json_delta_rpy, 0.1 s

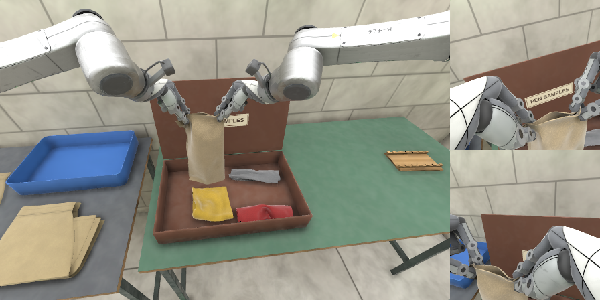R 601 -53 1202, 0 64 -77, 100 1 0, 0, tips 17 40 135, 26 53 135, 7 53 135, -11 47 60. L 601 48 1202, 1 -41 -91, -100 -1 0, 0, tips 17 -41 134, 27 -54 136, 4 -52 135, -11 -47 60. Base. Camera 135 -8 1511, 72 -9 -69, -12 -99 0

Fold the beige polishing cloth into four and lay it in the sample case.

{"base": {"forward": -1.1, "left": 14.4, "turn_left": 0.0}}
